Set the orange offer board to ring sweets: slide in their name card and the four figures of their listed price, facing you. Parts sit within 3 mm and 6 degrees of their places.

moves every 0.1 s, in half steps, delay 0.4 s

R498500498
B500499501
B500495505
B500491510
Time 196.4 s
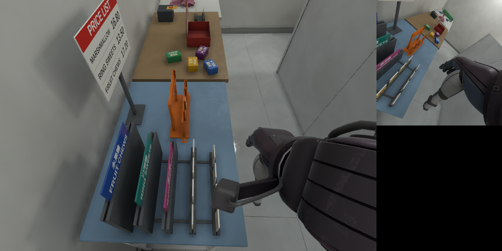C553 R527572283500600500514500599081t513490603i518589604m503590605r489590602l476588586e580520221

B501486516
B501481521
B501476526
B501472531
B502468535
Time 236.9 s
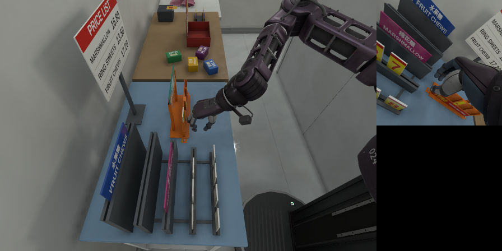C553 R510617334490599500401490505020t513523605i520555606m506555606r492534555l482533550e574557388

R512558473e476522474
R505544490
R502524498
R502510498
hold
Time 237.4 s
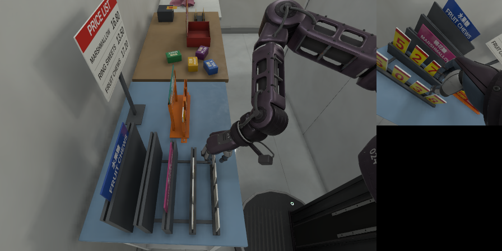C553 R519625311500600500400500504020t513523605i520556606m506555606r492534555l482533550e559556373

hold
hold
hold
hold
hold
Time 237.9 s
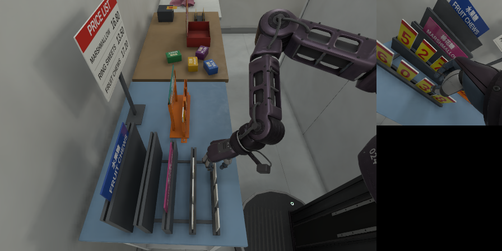C553 R520631310500600500400500504020t513523605i520556606m506555606r492534555l482533550e557561371

R500500498
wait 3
R500508498t500502500i500498500m500498500
R498518498
R498530498502498500500
R500534498
R502528498
R502520498t500506500i500494500m500494500
R500512498
Rt500507500i500494500m500494500
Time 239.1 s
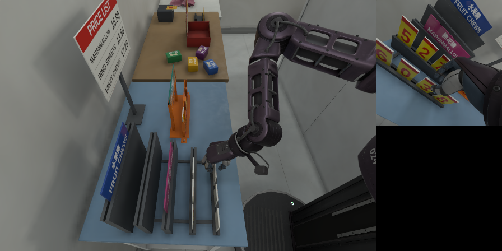C553 R519634311500600500400500504016t513525605i520554606m506554606r492534555l482533550e557563371

R502502496t500507500i500494500m500494500
Rt500506500i500494500m500494500
R502500498t500504498i500498499m499498499
Rt501509496i499497498m499497497r500500498l500500498
Ri499497497
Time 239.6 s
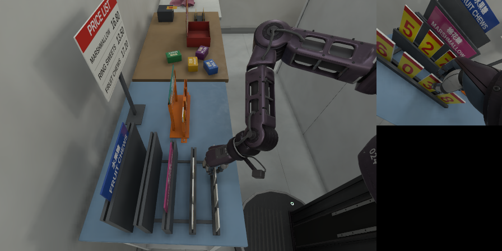C553 R519639311500600500400500503006t513530605i520549606m506548606r492534555l482533550e556567370

Rt501513496i499496498m500494498r500500497
Ri499495498l501500498
hold
Rt501511497i499493498r500500498l500500498
R502494498
